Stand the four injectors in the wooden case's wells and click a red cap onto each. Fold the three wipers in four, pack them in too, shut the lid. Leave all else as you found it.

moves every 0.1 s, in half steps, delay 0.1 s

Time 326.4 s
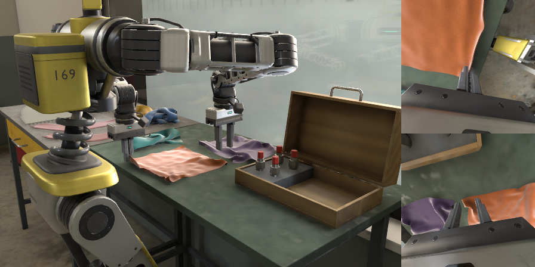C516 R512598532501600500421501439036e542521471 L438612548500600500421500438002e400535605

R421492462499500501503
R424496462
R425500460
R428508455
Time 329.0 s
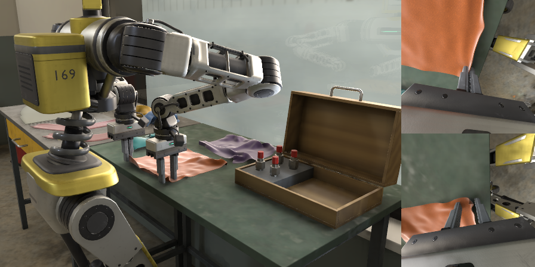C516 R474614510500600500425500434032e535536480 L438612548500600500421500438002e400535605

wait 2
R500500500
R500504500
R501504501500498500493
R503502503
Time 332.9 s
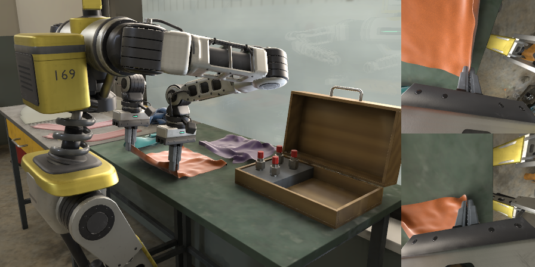C516 R479605514487599490426484434002e538529476 L441602550488599490422484439002e400528606

R515474511493500507500 L515476514493500507500
R516474512493500507500 L516476515495498509500
R517476513493500507500 L518478516495498509500
R519478515495502506500 L520480516495500506500
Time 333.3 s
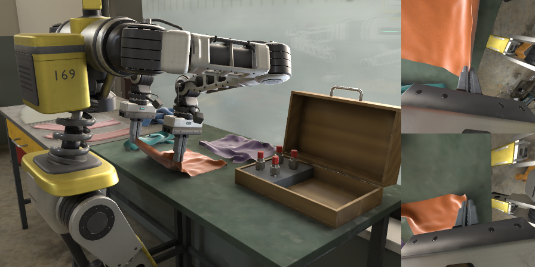C516 R482600516483597486427478435002e540526474 L444597553483598486424478439002e401525607

R520480513495502506500 L522480518495500506500
R520482516495500506500 L522482518495500506500
R522484518496500504500 L523486519496500504500
R523486519496500504500 L525488520496500504500
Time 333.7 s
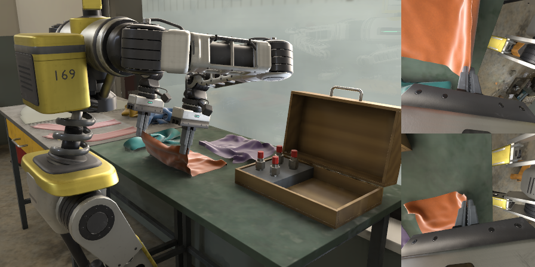C516 R487596520479596483428472437002e540525473 L449593557479596483425473440002e403523607

R526488519496500504500 L526490522497500506500
R526490519496500504500 L526492522499500504500
R525492520 L526492522497500503500e516490501
R525494520497500503500 L528494523497498503500
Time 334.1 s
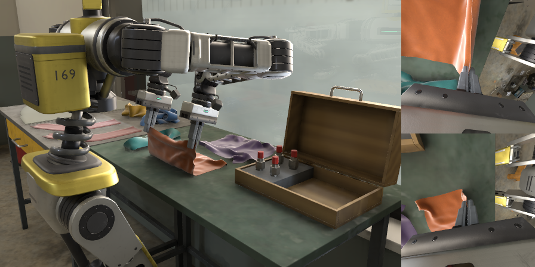C516 R492594524476595480429469437002e540524474 L455591562476595481426469441002e407522607

R525496520497502503500 L528498523497498503500
R525498520497502503500 L528502523497500503500
R526502519497500503500 L528504523497500503500
R528504520497500503500 L528506523
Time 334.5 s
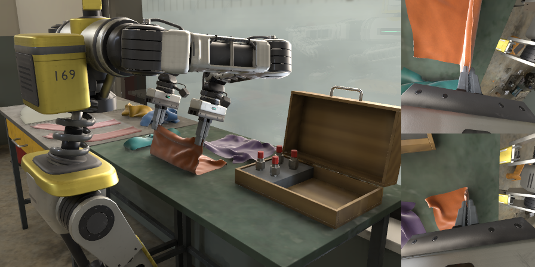C516 R498593528473594478429466438002e539525475 L461591567474594478427466441002e411522607

R525506520 L526508522499500501500
R525508520499500501500 L526510522
R525510517 L526512522499500501500
R525512517 L525514520
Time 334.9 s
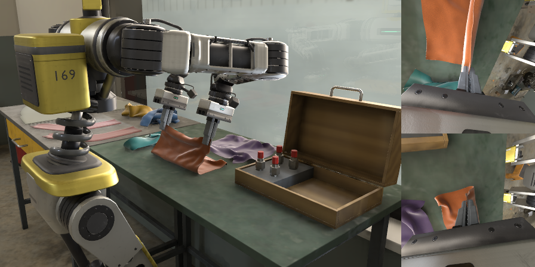C516 R504595532472593477429464439002e538526478 L467593571473593477428464441002e416523606

R522514518499500501500 L523514519500500503500
R520518516 L522516520
R519520515 L522520518
R519520515500502500500 L520522516500498500500e518504495
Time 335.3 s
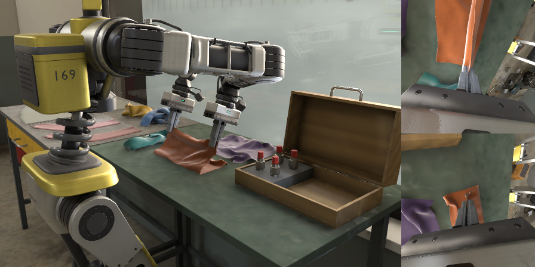C516 R509599536471593477430463439002e536528480 L472598576471593477428463441002e420525605

R517520513 L519522515
R516524512 L516524515
R515526511 L513526512
R513526509499500499500 L512528511
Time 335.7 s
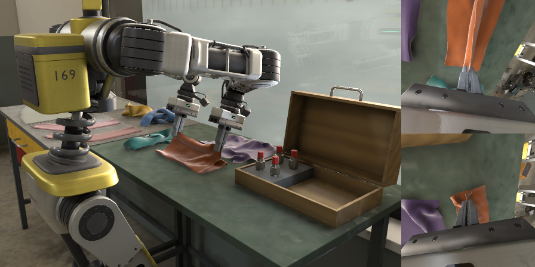C516 R512604539471593477429463440002e534531483 L476603579471593477429463441002e424527603

R510526507 L512528508
R507528507 L509528508
R506528505 L506528505
R504526504 L504526504
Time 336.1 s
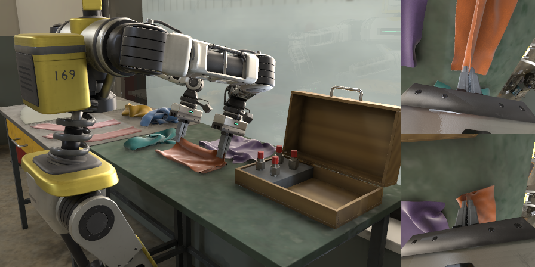C516 R514610540471593476429463440002e532535485 L478609580471593477429463441002e427531602

R503520503 L503522503
R501516501 L501516501500498500500
R500512500 L500510500
hold
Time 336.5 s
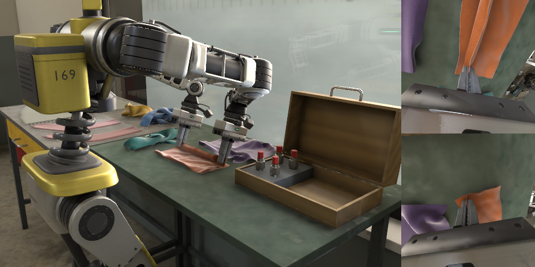C516 R514613540471593476429463440002e531537486 L478612580472593477429463440002e428533601

L500502500
hold
L500500500499500501500
hold
hold
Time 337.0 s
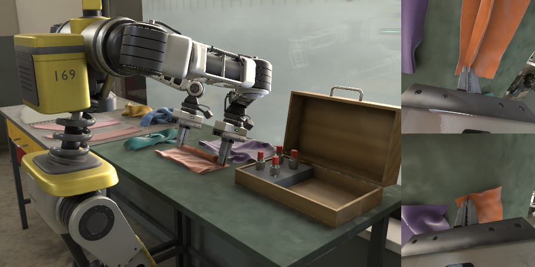C516 R514613540471593476429463440002e531537486 L478613581471593476429463440002e428533601

hold
R500494500501502499514 L500500500503500497514
R501488499505502494516 L500498500507500493516
R503488500511500485500 L500496500512500487500
R501494501516500480500e519472482 L501496501516500480500
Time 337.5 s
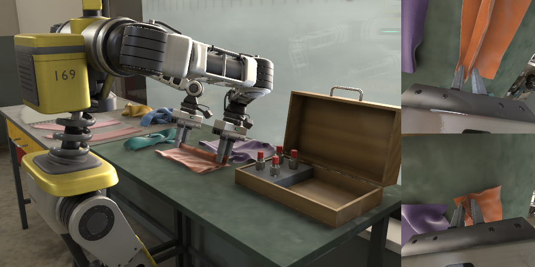C516 R514612540475595479427467440018e533534484 L478612580475595480428468439018e425532602

R507498507520500478500 L507500507519500477500
R512502511520500478500 L513502512519500477500e482484508
R516506512519500477500 L517504513520500478500
R516504515518500478500 L517502513518500478500
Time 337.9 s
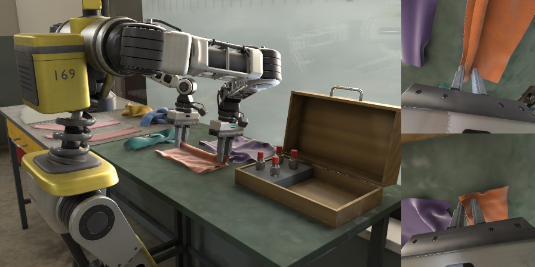C516 R516612542491599493424489436018e536530480 L480612582492599493424489436018e421529604

R516500515511500488500 L515500514511500485500
R515496514 L513496512
R515488511 L515488511
R512480508500500500505 L513480509500500500505
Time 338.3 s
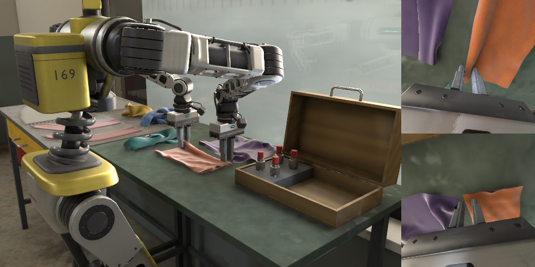C516 R520611545499600500423499436018e536528481 L483612585500600500424500436018e420528604

R507474507 L507472507
R504472504500500500507 L503470503500502500507
R499466501 L500464503500504500500
R496462499499496499503 L497462503500508500503
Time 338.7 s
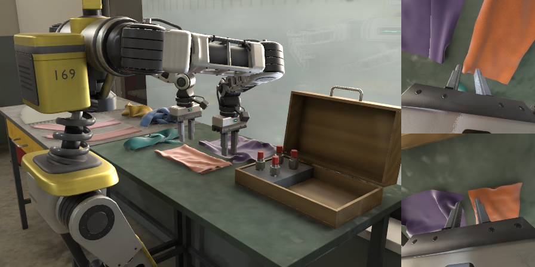C516 R521606546499600500423499436030e537525480 L485606586500600500423500436030e419525605

R487466496498488496500 L494470503500516500500
R477474495497482494503 L490480505499522501503
R473476494494480495500 L489484503499526501500
R471478493494478495503 L489484503500528500500
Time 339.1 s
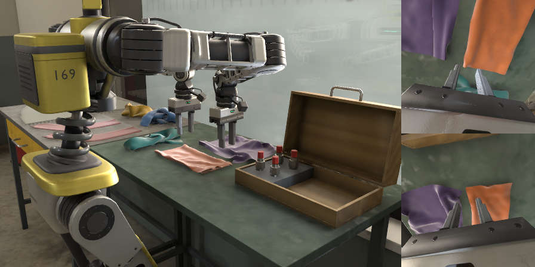C516 R517599545502600498430500429036e537521481 L483600587500600500415500447036e417523606

R473478491496478496500 L489484503500528500500
R473478491497478494500 L489484503500526500505
R471478493495480493500 L490484505500526500500
R471480493494480495504 L490484505500526500500e493484502
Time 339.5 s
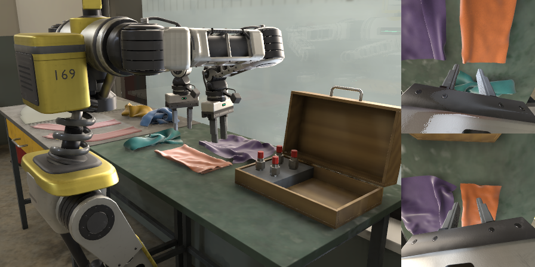C516 R511594544507600496443501418039e536517484 L481596588500600500406500466041e414521606

R477482492496482496500 L490486502500522500500
R481484494497484497500 L490490502500518500503
R484488496497488497500 L494492503500514500500
R489492498499492499500 L497494503500510500500
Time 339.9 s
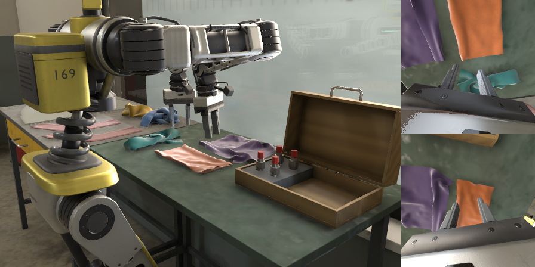C516 R506590542511599494454500411043e534514486 L479593588500600500402500481044e412519607

hold
R500498500500500500504 L499500499
R500500500
R500500500500500500497
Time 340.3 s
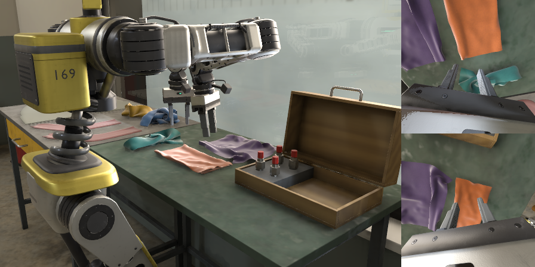C516 R506589542512599494456500410047e534514486 L479593589500600500401500484044e411518607

hold
hold
hold
hold
R500502497500496497500 L506500497499506501500
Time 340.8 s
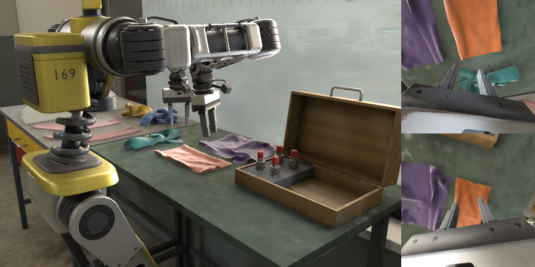C516 R505589542512599494456500410044e534514486 L479593589500600500401500484044e411519607

R498502496501490496500 L511500491499512501500
R498502493503482494500 L518498484497518500500
R498504490501478493500 L522498482494522500500
R498504487501476490500 L526498478493526502500
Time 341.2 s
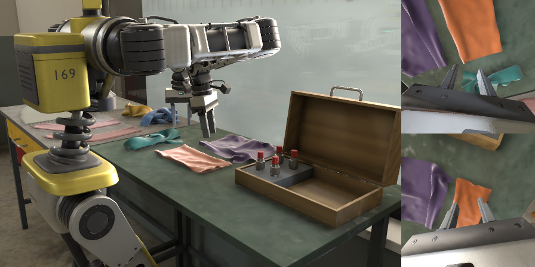C516 R505590540517599497467502406044e534513486 L482593586499600497400499497044e415519606

R498504487502472489500 L529498475493530502500
R498504485504470490500 L532498475494530500500
R498506485504472490500 L530498473493530502500
R498506487502472489500 L529498475493530502500
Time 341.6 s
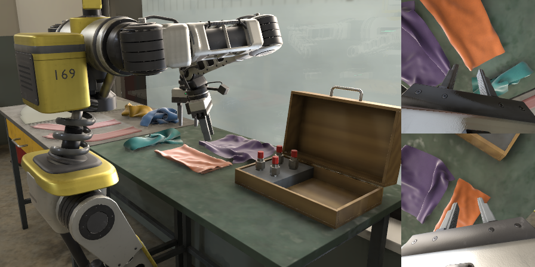C516 R505591537525597503488507401044e535511484 L488592580497600493402498520044e423520604

R498504487502472489500 L529498475493530502500
R497504486501472490500 L530498476493530502500
R497506486503470491500 L529500475493530502500
R497506489504470490500 L529500475494530500500e539498484
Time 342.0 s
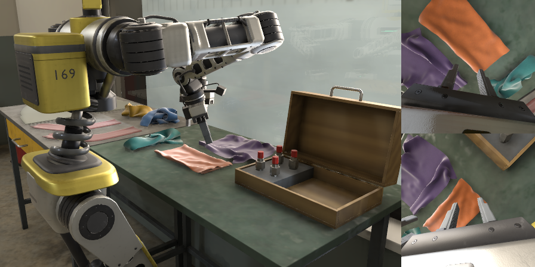C516 R504592534531594511511508401044e535510484 L495592574493599489409498542044e431522601

R497504489502472489500e500488500 L531500472494530500500
R497504486502472489500e496486502 L533502465494528503500
R495504487502472489500 L532508453496526504500
R495504487501472490500 L535514442497524506500
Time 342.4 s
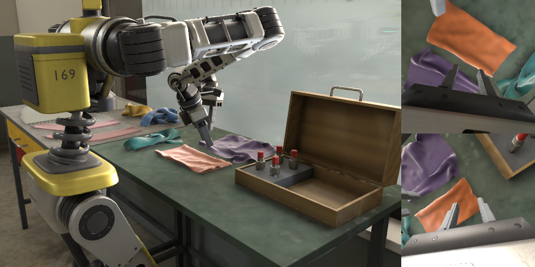C516 R503593532535591521533508406044e535508484 L502593566488598487420498560044e442523596

R495504487503470491500 L537516433497522506500
R497506486504470490500 L540522428499522507500e570516442
R497506489504472490500 L541522426499522507500e568514435
R495520490503478491500 L538524426499520507500e560516433
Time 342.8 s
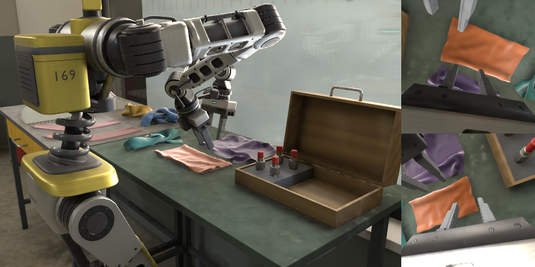C516 R502594529536588531554507416044e535506483 L510597551480597488432495573044e456526584

R497536494501482493500 L530528432499518507500
R497548500 L518536451499512504500
R497552503 L504542469
R497544503500500500500 L497538483500502500500
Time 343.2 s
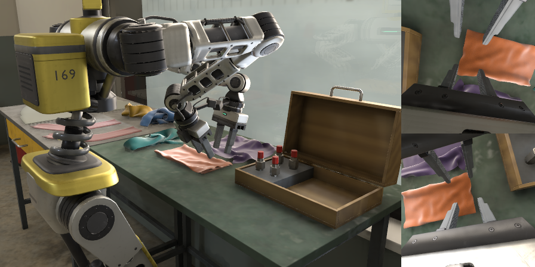C516 R502603529537587534560506421044e534513485 L514605540475596489439493579044e464532573

R499532501 L495530490
R500518500 L497516494
hold
hold
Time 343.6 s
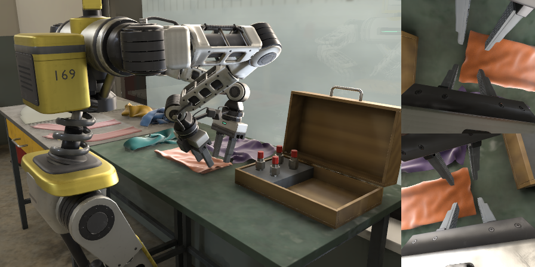C516 R502608529537586534561506421044e534517486 L513609538475596489440493580044e464534571

hold
R500510500 L500510500
R500518500 L499520501
R500522500 L500524500
R501520501 L500522500
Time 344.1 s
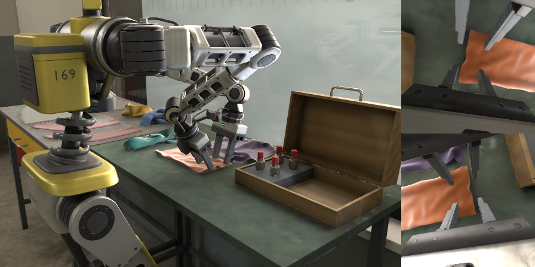C516 R502610529537587534560506421044e534520487 L513611538475596489440493579044e464536570

R500514500 L500514500
hold
hold
hold
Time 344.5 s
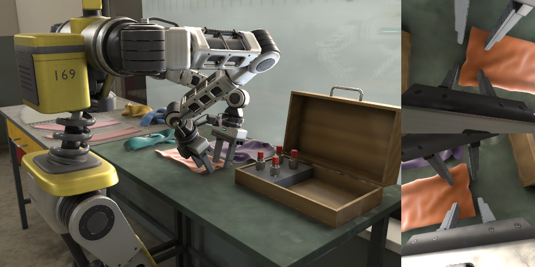C516 R502613529537587534560506421044e533521487 L513614538475596489440493580044e464537570

R500500500
R500502500 L499502499
L499504499
R501502501
R500502503500500500494 L499502501500500500494
R499502504 L496502504
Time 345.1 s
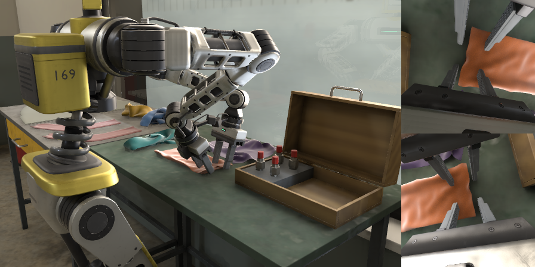C516 R502613529537586534560506421042e533521487 L513614538475596489440493579044e464537570

R495500506500500500493 L496502507500500500493
R495500506 L495500509
R495500506500500500492 L493502507500500500490
R496502507 L495504506500500500490
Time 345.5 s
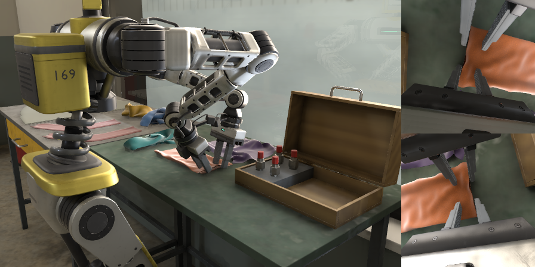C516 R501613530537586534560506421023e532522488 L512614540475596489440493579022e463537572

R496502507500500500493 L495504506500500500495
R496502507 L495504506
R496502507500500500494 L495506506500500500493
R496502507 L493506507
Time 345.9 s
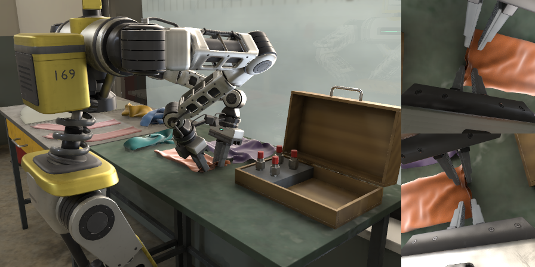C516 R500614532537586534560506421010e532522489 L511614541476596489440494580010e462537573

R497504506 L495506506
hold
R499504501500500500495 L497506503500500500495
R496504504500500500495 L496506504500500500495
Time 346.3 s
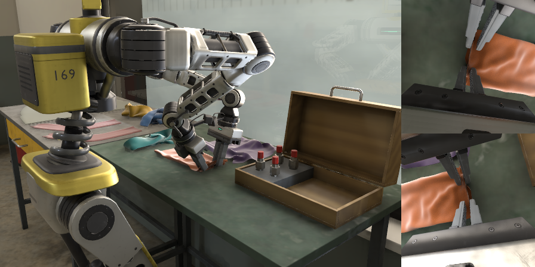C516 R500613533537586535560506421004e531522490 L511614541476596489440494580004e461537574

R497506503 L496506504
hold
hold
L499506504500500500490
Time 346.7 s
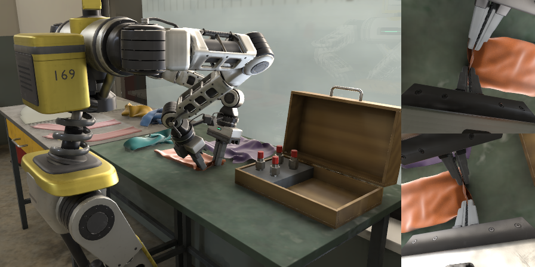C516 R499614534537586535560506421002e531523490 L510614542476596489440494580004e461537574

hold
L499506501
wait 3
R500500500
hold
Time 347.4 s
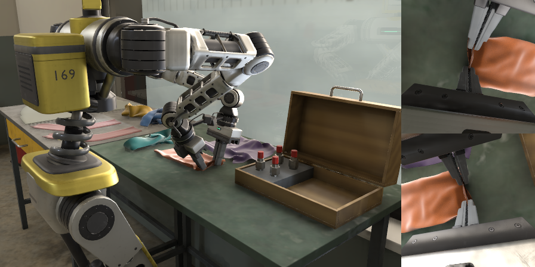C516 R499614534537586535560506421002e531522490 L510614542476596489440494580003e461537575

hold
hold
R500502500500500500505
hold
R501500501500500500495
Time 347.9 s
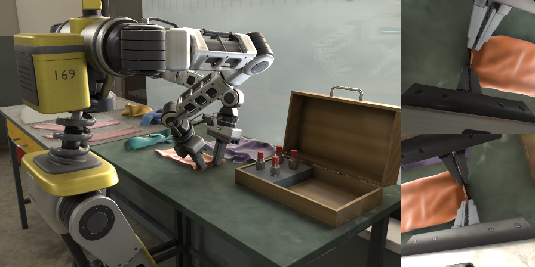C516 R499614534537586535560506421004e531523490 L510614542476596489440494580003e461537575

hold
hold
R500502500
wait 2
R500498500 L499502501
R500494500 L499496501
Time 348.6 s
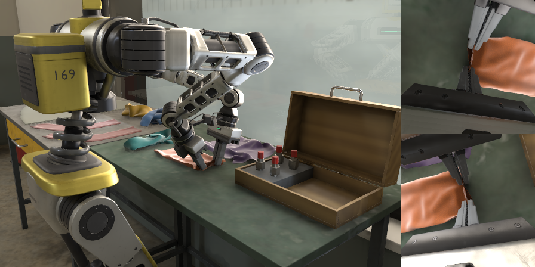C516 R499613534537586535561506421002e531522490 L510614542476596489440494580003e461537575

R499486501 L499488501501500501500
R497478503 L499478501
R497474503 L497474503
R496472507501500501500 L495472506
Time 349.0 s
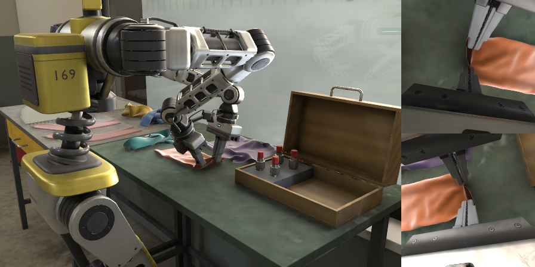C516 R499609534537586535561506421002e531519490 L509610543475596490440493580003e460535576

R492472509 L493472507500500503500
R490472510 L492472509
R489472512 L489472512501500501500
R489474512 L488474513
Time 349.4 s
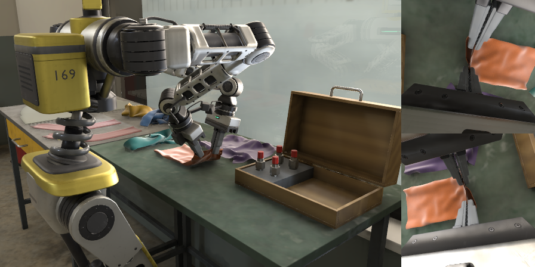C516 R497603536537586535561507421002e531515491 L508604545474596491440492579003e459532579

R488476516 L488474516
R487478517501500501500 L485476516501500501500
R484478518 L484478518
R484480518 L484480518
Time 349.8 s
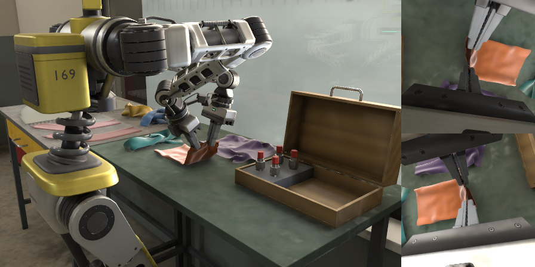C516 R494598540536586535560507421002e529513493 L504599548474596492440491579003e456529584

R482480522 L482482519e485482519
R480482522 L481484521501500501500
R480486522 L481484523
R480488522501500501500 L478486523500500503500
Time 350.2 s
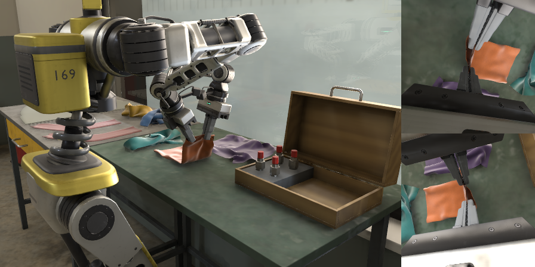C516 R489594545536586536560507421002e526511496 L500594554473596492440490579003e452525588

R480490522 L478488523
R478490523 L478492523501500501500
R477492525 L480494525
R477496525 L478496523501500501500
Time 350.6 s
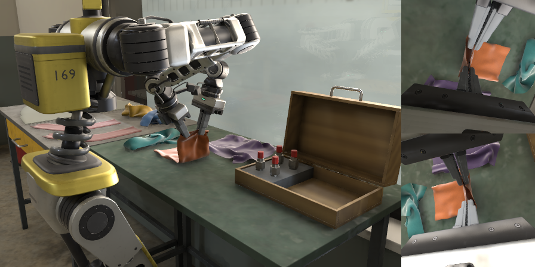C516 R485592550536586536560508421002e522511500 L496593558473596493440489579003e447524592

R478498523501500501500 L477498525501500501500
R478500523 L477500525
R478504526 L478502523501500501500
R480504525 L480504525
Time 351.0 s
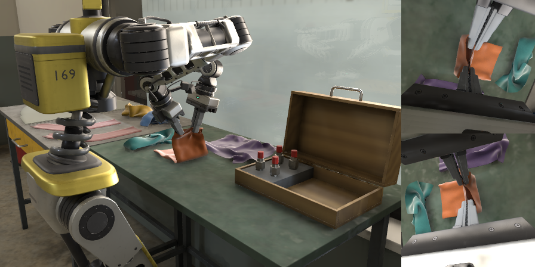C516 R480592555536586536560508421002e517513504 L491593564472596494440487579003e442523596

R478506523 L480508525501500501500e481494512
R478510521501500501500 L480510522
R480512522 L481510521
R482512522 L481512521501500501500
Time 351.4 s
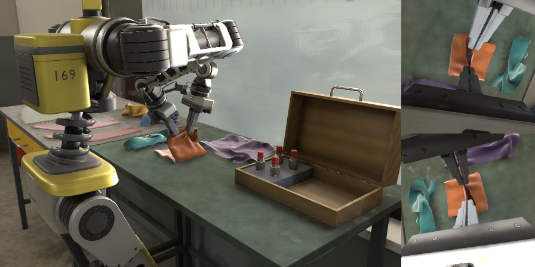C516 R476594560535586537560509421002e513515508 L487594569472596495440487579003e438523598

R482514519e485524510 L481516521e490502505
R484518518e489538506 L482518519e486504506
R484520518501500501500e486536506 L484520518
R484520518e489536503 L485520516501500501500
